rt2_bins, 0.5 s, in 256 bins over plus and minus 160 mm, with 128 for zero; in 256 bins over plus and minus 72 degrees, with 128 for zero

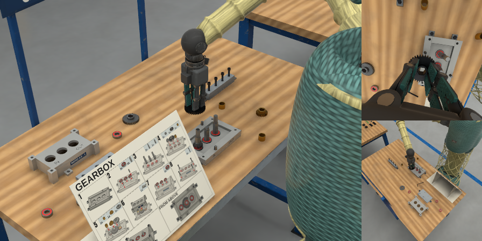R 645 -272 141, 1 0 -100, -96 29 -1, 25. Base. Camera -146 1079 1242, 43 -68 -60, -86 -52 -2

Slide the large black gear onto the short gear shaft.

0 82 149 125 128 128 128 221 128 128 128
